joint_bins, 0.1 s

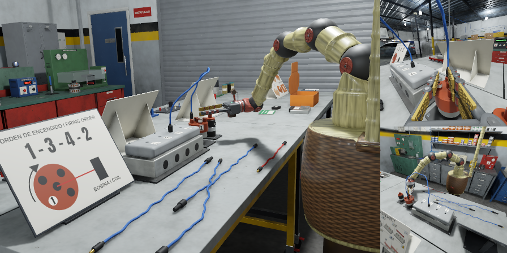R joints 42 63 23 54 90 85 39, 770 -286 168, 70 71 -7, 72 -70 1, 25. Torso joints 339. Base. Camera -94 1177 480, 53 -82 -22, -84 -54 -4

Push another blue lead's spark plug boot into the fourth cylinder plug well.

125 115 129 137 106 119 132 49 128 128 128 128
